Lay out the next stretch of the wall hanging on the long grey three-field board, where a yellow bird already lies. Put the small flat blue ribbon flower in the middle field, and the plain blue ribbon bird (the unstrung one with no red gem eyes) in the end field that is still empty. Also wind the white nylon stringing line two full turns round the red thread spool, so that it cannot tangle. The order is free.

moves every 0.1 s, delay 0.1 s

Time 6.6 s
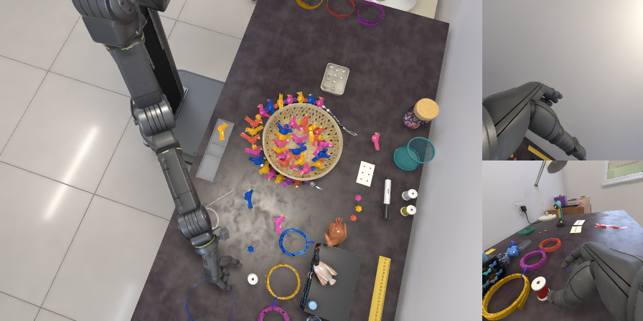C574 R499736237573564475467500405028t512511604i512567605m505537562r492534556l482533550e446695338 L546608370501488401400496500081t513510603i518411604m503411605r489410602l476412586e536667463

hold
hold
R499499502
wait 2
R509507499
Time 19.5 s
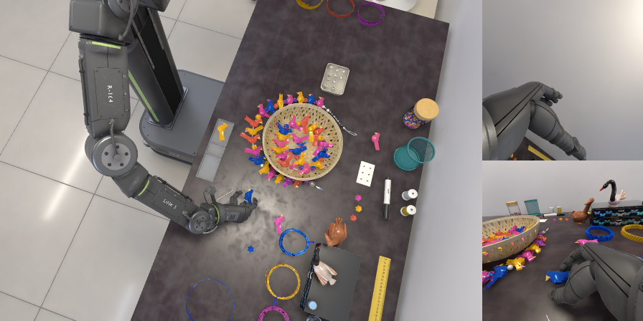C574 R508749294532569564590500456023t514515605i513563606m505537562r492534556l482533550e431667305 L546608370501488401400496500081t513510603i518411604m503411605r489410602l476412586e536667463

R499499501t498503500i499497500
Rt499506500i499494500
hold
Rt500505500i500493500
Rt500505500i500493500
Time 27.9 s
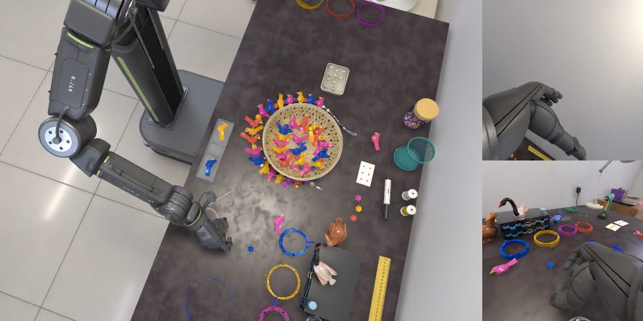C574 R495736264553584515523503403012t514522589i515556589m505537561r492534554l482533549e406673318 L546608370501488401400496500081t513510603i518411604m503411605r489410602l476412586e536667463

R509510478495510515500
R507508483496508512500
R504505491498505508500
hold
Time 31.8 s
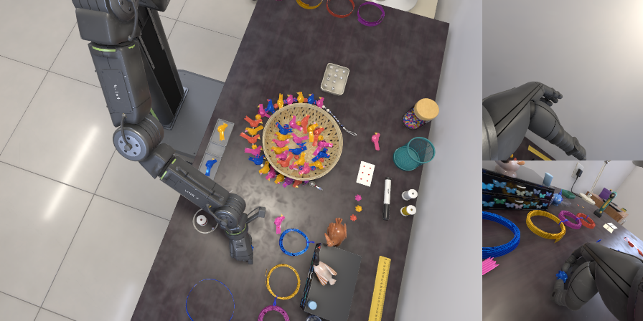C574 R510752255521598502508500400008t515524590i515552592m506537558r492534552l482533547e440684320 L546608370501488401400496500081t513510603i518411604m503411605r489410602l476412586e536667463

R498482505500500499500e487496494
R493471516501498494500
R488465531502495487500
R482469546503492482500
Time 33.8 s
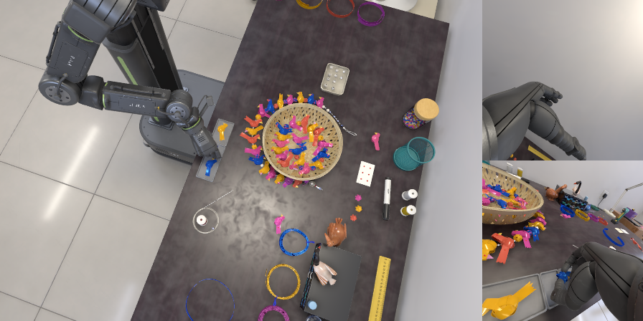C574 R483744332520598509543499410007t515525590i515552592m506537558r492535551l482534546e390684357 L546608370501488401400496500081t513510603i518411604m503411605r489410602l476412586e536667463

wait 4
R499500500
hold
hold
hold
R499508500
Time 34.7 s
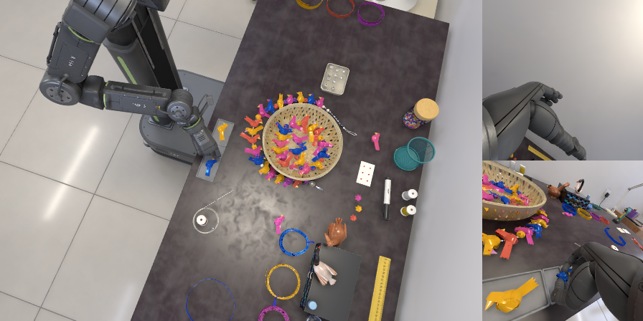C574 R482745333519598509543500410007t515525590i515552592m506537558r492535551l482534546e390684357 L546608370501488401400496500081t513510603i518411604m503411605r489410602l476412586e536667463

R499515499
R499517500
R499513500
R499507501
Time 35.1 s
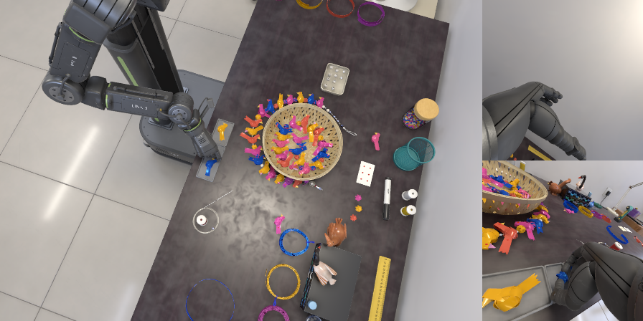C574 R482750333519598509543500410007t515525590i515552592m506537558r492535551l482534546e391685358 L546608370501488401400496500081t513510603i518411604m503411605r489410602l476412586e536667463

hold
Rt501501500i501497498
hold
hold
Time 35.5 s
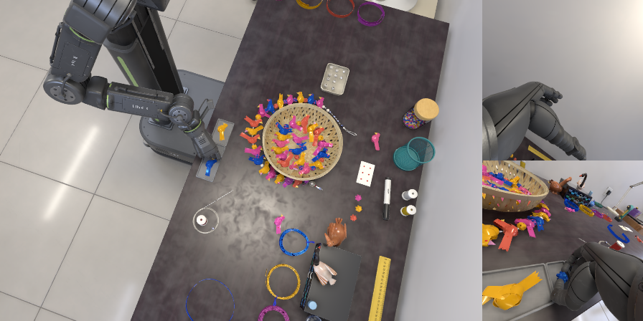C574 R482751333519598509544500410007t515525590i515552592m506537558r492535551l482534546e391686358 L546608370501488401400496500081t513510603i518411604m503411605r489410602l476412586e536667463

Rt500501500i500499500
Rt499500500i499500501
Rt499499499i499501500
Rt499498500i500502500
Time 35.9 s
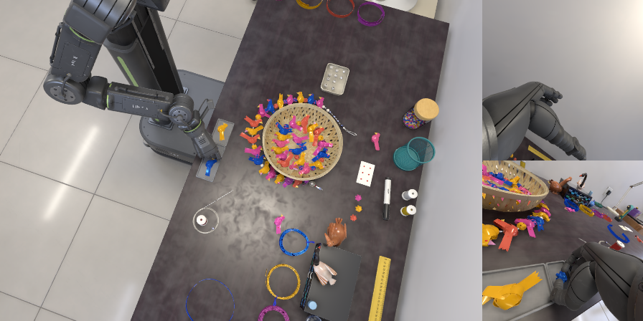C574 R482751333519598509543500410007t515524590i515552592m506537558r492535551l482534546e391686358 L546608370501488401400496500081t513510603i518411604m503411605r489410602l476412586e536667463

Rt500497500i500503500
Rt500498500i500504500m500500502r500500502l500500501
Rm500500503
Ri499503500l500500501
Rl500500501
hold
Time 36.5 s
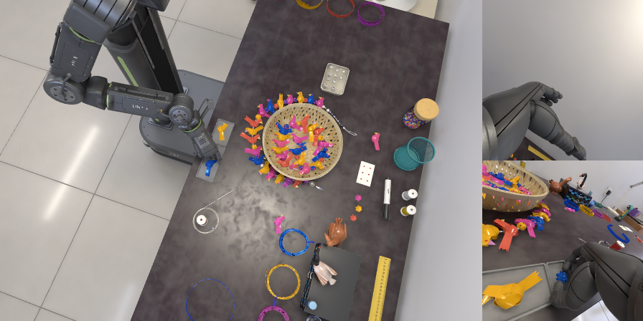C574 R482751333519598509543500410012t515522590i515556592m506537560r492535553l482534547e391686358 L546608370501488401400496500081t513510603i518411604m503411605r489410602l476412586e536667463

R500495500
R499488500
R499481495501500497500t499503501i500498500m500500502r500499502l501499502
R497478487503500492500t500506498i501493497m500500501r500499501
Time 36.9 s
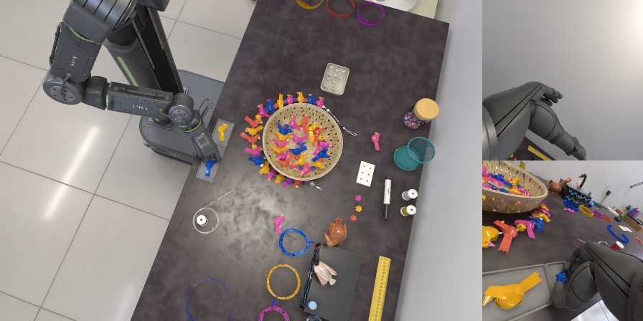C574 R482750333519598509543500410013t515522590i514558592m506537560r492535553l482534548e391685358 L546608370501488401400496500081t513510603i518411604m503411605r489410602l476412586e536667463

R496477477506500487500t500501501i500498500m500500502r500499502
R494479471508501484500t501503499i501496499m500500501e481475473
R494484466509501482500t501512495i502489495m500500498r500501499l500501499
R494490464509501481500t500501500i500500501m499500500r499500500l500500501
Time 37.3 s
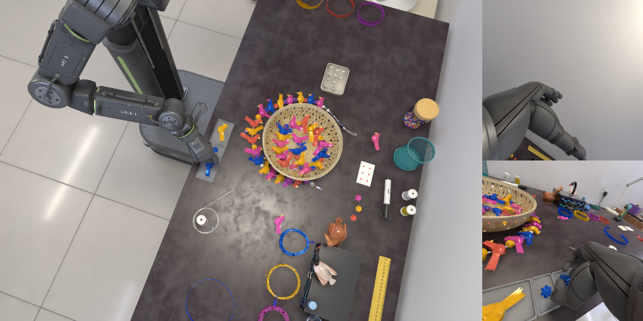C574 R482742326531594515543500410008t515525590i515554591m506537562r492533555l482533550e386679352 L546608370501488401400496500081t513510603i518411604m503411605r489410602l476412586e536667463

R493494461507501483500t500505498i501494498m500500499r500500499l500500499
R493497457505501487500t500494503i499506503m500500501r500500501l500500501
R493499452503501493500m500500501
R494500446500501499500t500495502l500500501
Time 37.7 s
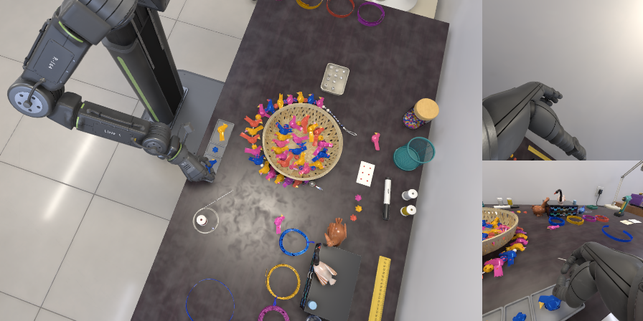C574 R480739312549584524543500410000t515531588i516548589m505537561r492534555l482533549e382671342 L546608370501488401400496500081t513510603i518411604m503411605r489410602l476412586e536667463

R494501448498502503500
R495500455
R497499470498501503500
R498499485
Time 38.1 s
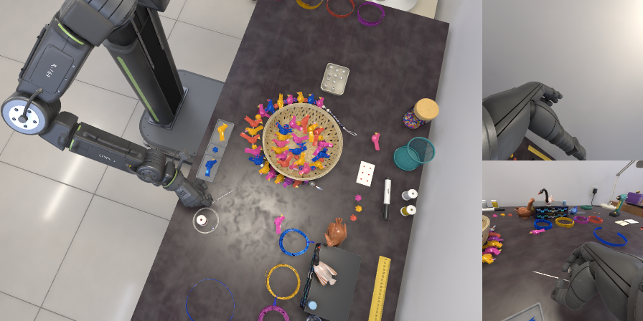C574 R478739294550584523541500409006t515526590i515553591m505537562r492534556l482533550e386665329 L546608370501488401400496500081t513510603i518411604m503411605r489410602l476412586e536667463

hold
hold
hold
hold
hold
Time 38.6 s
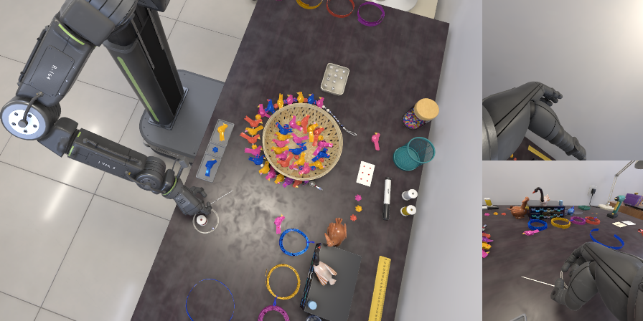C574 R478739290548585522541500409006t515526590i515553591m505537562r492534556l482533550e387664326 L546608370501488401400496500081t513510603i518411604m503411605r489410602l476412586e536667463

hold
hold
R499499502
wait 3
R506504504499501502500
R512510506498501505500e511514501
R521517510496502508500e519524503
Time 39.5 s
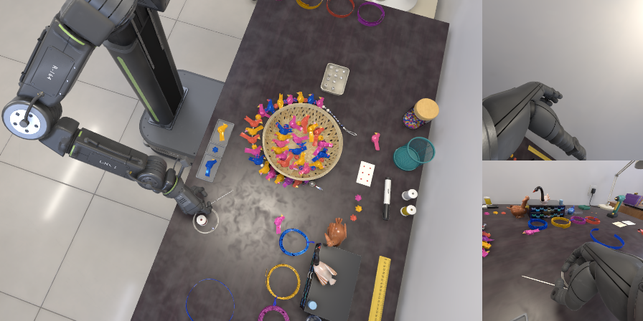C574 R478740290548585522541500409006t515526590i515553591m505537562r492534556l482533550e387665326 L546608370501488401400496500081t513510603i518411604m503411605r489410602l476412586e536667463

R525521511495502510500e524529505
R523522510496501508500
R516520507498501505500
R508516505
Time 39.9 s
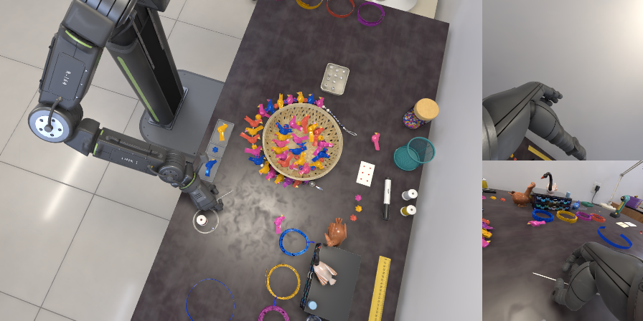C574 R486747293539590517539500408006t515526590i515553591m505537562r492534556l482533550e395674328 L546608370501488401400496500081t513510603i518411604m503411605r489410602l476412586e536667463

R503512503
R500507502
hold
hold
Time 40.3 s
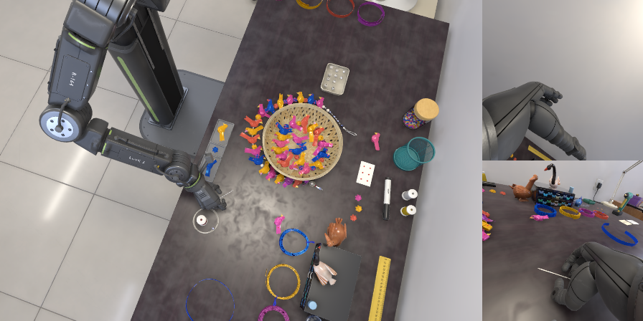C574 R488752294538591516538500408006t515526590i515553591m505537562r492534556l482533550e398678330 L545608370501488401400496500081t513510603i518411604m503411605r489410602l476412586e536667463

Rt499500501
hold
Rt499503501i500498501
Rt499504500i500496500
Ri500495500
Rt499503500i500495500
Ri501495500
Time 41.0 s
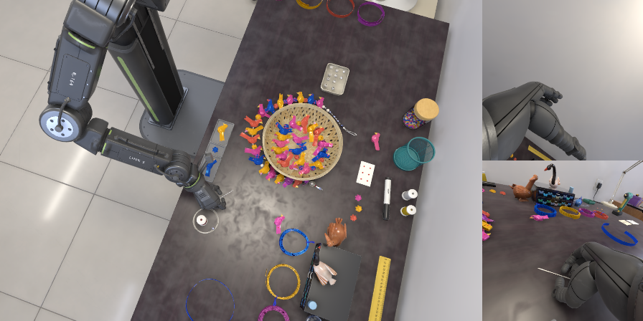C574 R488752294538591516538500408002t515529590i515550591m505537562r492534556l482533550e398678330 L546608370501488401400496500081t513510603i518411604m503411605r489410602l476412586e536667463

Rt500502500i501495500
Rt500503500i501495500
Rt500503500
Rt500503501
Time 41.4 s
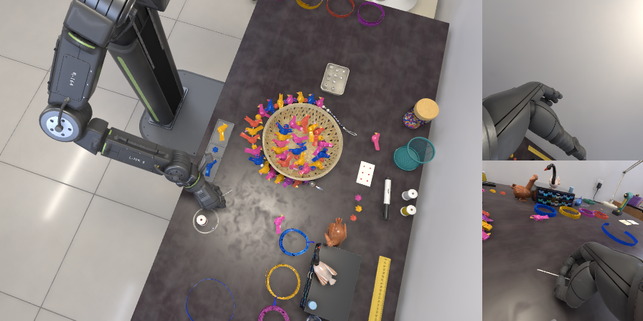C574 R488752294538591516538500408000t515531590i516544592m505537562r492534556l482533550e398678330 L546608370501488401400496500081t513510603i518411604m503411605r489410602l476412586e536667463

Rt500503501
Rt500499500
Rt499502499i500497498m500500499r500500499l500500499
Rt500503498i501495497m500500497r500500497l500500498
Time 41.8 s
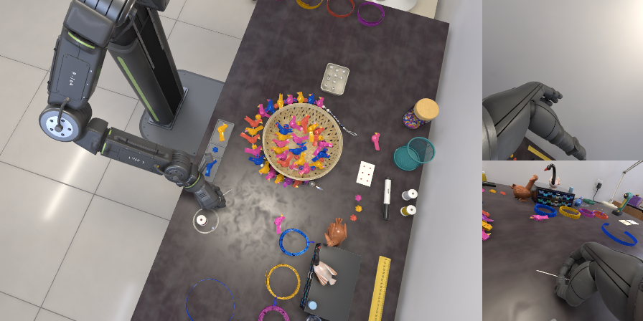C574 R488752294538591516538500408000t515533591i516543592m505537562r492534556l482533550e398678330 L545608370501488401400496500081t513510603i518411604m503411605r489410602l476412586e536667463

Rl501500498
Rm500500497l501500498
Ri500496498m500500497r500500498l501500498
hold
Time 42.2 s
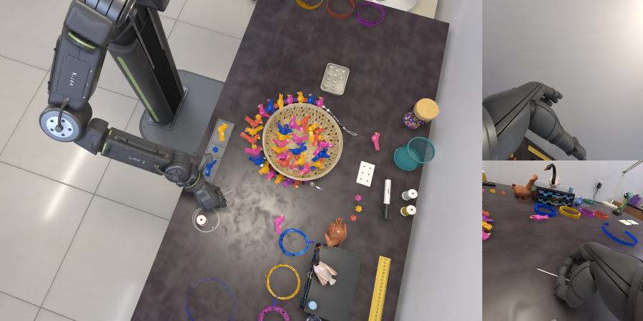C574 R488753294538591516538500408000t515532590i517542592m505537560r492534553l482533548e398678330 L546608370501488401400496500081t513510603i518411604m503411605r489410602l476412586e536667463

hold
R500497501m500500497r500500498l500500498
R500493501
R502490502r500501498
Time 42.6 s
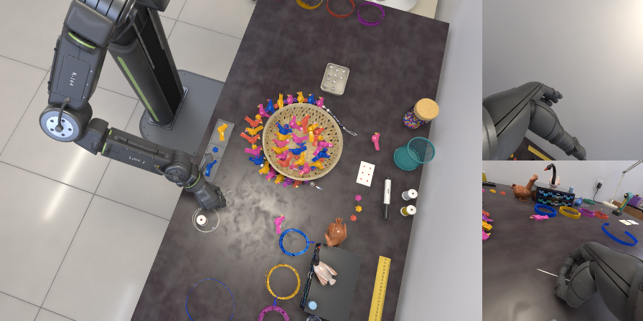C574 R488752294538591516538500408000t515532590i517543592m505537557r492534551l483533546e398678330 L546608370501488401400496500081t513510603i518411604m503411605r489410602l476412586e536667463

R505489503t500503499i500497499l500501499
R510491505m500500501r499501500l500501500
R513493506t500502499i500497498m500500502
R511496506t500503499r500500501l500500501
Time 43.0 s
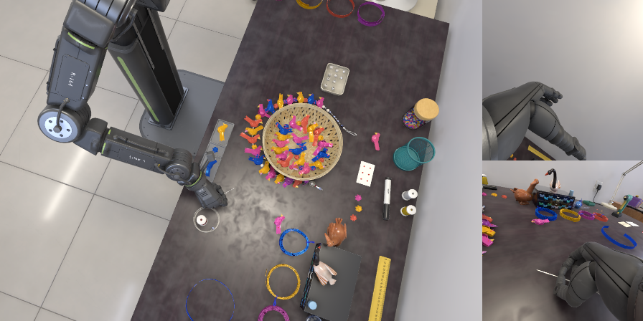C574 R490749295538591516538500408000t515532590i516542592m505537555r492535549l482534545e398678329 L545608370501488401400496500081t513510603i518411604m503411605r489410602l476412586e536667463

hold
Rm500500501
hold
R499499501
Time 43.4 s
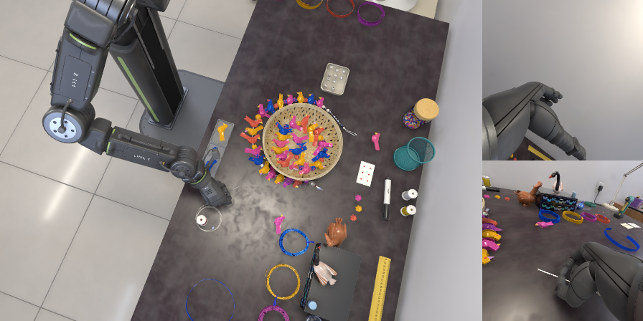C574 R493748296538591516538500408000t514532591i516543592m505537556r492535550l482534546e400679330 L546608370501488401400496500081t513510603i518411604m503411605r489410602l476412586e536667463

R501499501500500499500
R510496500502501494500
R521493499504504488500
R532490498506506484500
R539490497506507483500
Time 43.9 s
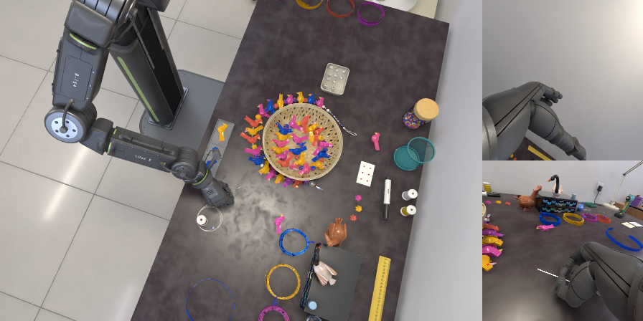C574 R495748296541589517538500407000t514532591i516543592m505537557r492535550l482534546e401680330 L546608370501488401400496500081t513510603i518411604m503411605r489410602l476412586e536667463

R542489496506508482500
R543490495505508483500
R544493495503508488500
R545496495501508494500e543521511
